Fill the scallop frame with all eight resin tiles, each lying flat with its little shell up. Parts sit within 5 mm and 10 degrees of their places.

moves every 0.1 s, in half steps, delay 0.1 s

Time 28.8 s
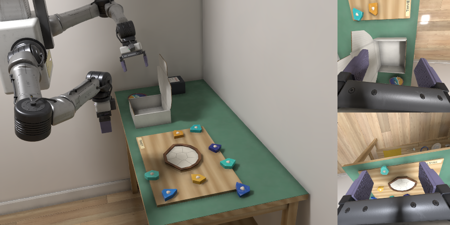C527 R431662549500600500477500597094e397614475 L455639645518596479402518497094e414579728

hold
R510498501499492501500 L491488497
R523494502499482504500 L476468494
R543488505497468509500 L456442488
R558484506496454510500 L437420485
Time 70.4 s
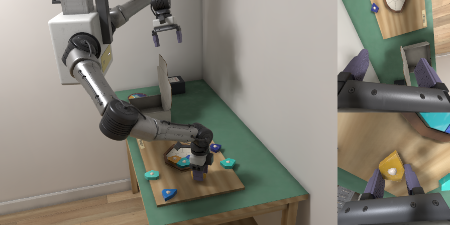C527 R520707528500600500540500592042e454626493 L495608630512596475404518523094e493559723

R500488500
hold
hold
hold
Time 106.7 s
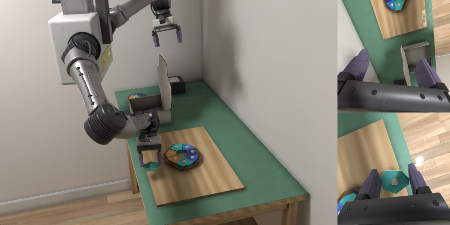C527 R472701533503582443400500494056e445628490 L495608630512596475404518523094e493559723

R519480515500476500500
R528480526500462500500e520492505
R535486533499452499500e524492506
R539490534499448499500
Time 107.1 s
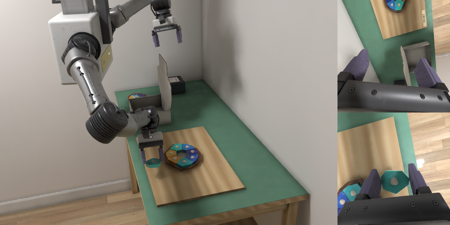C527 R477697537516582445404500472056e448627491 L495608630512596475404518523094e493559723

R538494536500446500500
R536496534500446500500
R538496536500446500500
R536498537500446500500
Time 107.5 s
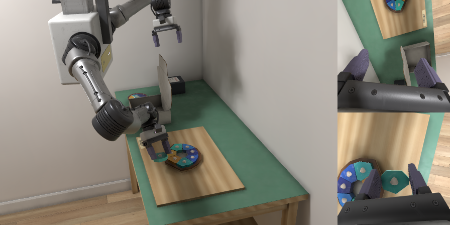C527 R486696545537582455423499436056e452626492 L495608630512596475404518523094e493559723

R535498539501446499500
R535500539503448500500
R535502536500448500500
R535504536500446500500e514482502
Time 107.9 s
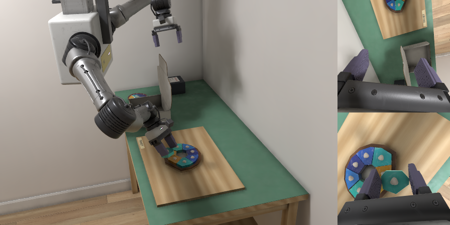C527 R495696554553582476459500409056e454624493 L495608630512596475404518523094e493559723

R533504537500446500500
R532506539500448500500
R532508539500448500500
R532510539501446501500
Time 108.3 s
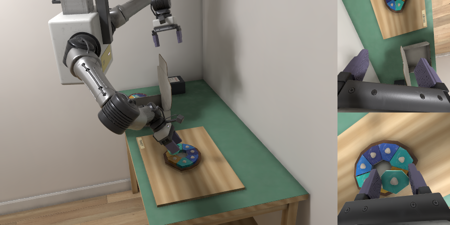C527 R501697562558582496494499400056e457621494 L495608630512596475404518523094e493559723

R531512537501448501500
R523516531500458500500
R516522521501470499500
R509522511501484499500
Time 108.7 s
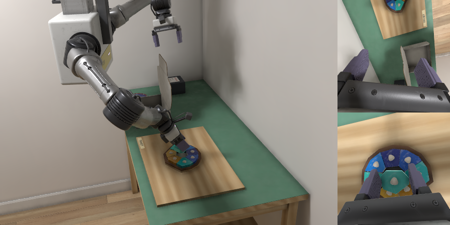C527 R507701569555582516529499404056e461619496 L495608630512596475404518523094e493559723

R503518503500496500500
R497510500
hold
R500500500
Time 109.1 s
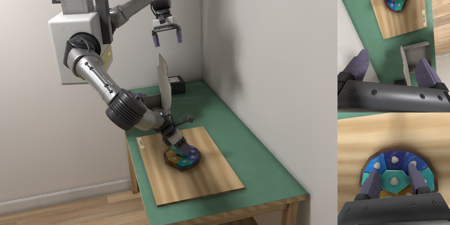C527 R508704570555582519533500406056e461621496 L495608630512596475404518523094e493559723

hold
hold
R500502500
R500506500
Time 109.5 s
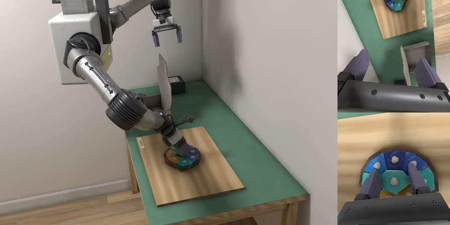C527 R508704570555582519533500405056e461621496 L495608630512596475404518523094e493559723

R500508500501498501500
R500508500
R499508499
R500508500
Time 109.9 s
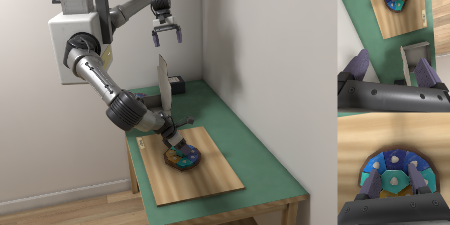C527 R508706570554582520534500406056e461622497 L495608630512596475404518523094e493559723

R500508500
R500508500
R500508500
hold
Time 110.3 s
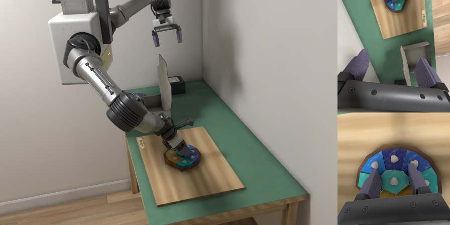C527 R508708570554582520534500406056e461623497 L495608630512596475404518523094e493559723

R500502500
hold
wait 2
R500500500500500500510
R500500500500500500506
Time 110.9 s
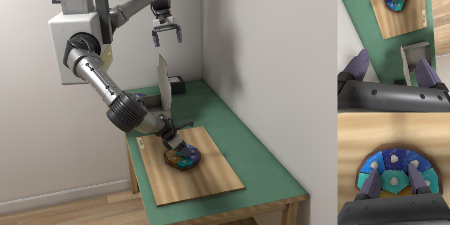C527 R508708570554582520534500406056e461623497 L495608630512596475404518523094e493559723

hold
hold
R500488500
R500468500
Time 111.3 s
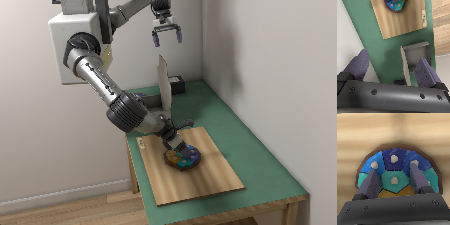C527 R508706570554582520533500406062e461622497 L495608630512596475404518523094e493559723

R499456499499506499532
R493458496500516497500
R487452496501526496500
R480438495501536496500e493490493
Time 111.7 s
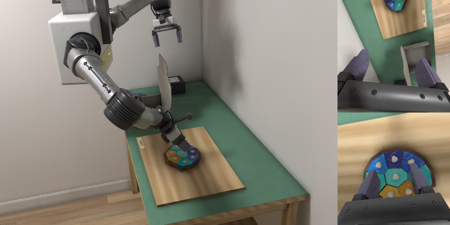C527 R506695569558581511519500402073e459619495 L495608630512596475404518523094e493559723

R481434493501538496500e498488496
R486446495500532494500
R490468496500520497500
hold
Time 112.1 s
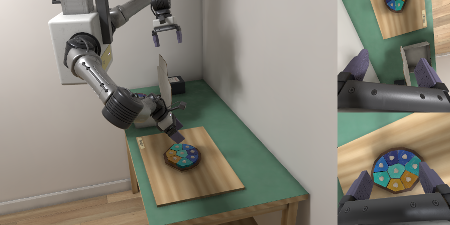C527 R503685568561579500500500400094e459618494 L495608630512596475404518523094e493559723

hold
hold
hold
hold
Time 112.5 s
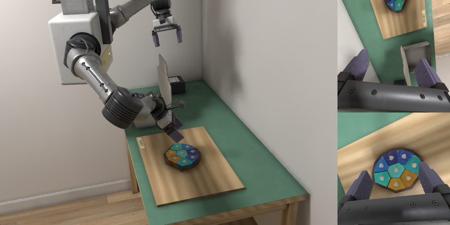C527 R503685568561579500499500400094e459618494 L495608630512596475404518523094e493559723

hold
hold
hold
hold
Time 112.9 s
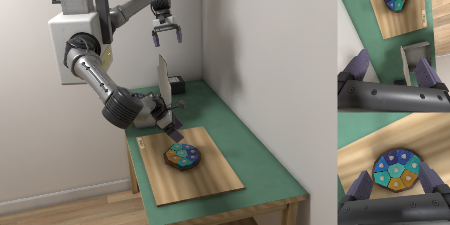C527 R503685568561579500499500400094e459618494 L495608630512596475404518523094e493559723

done
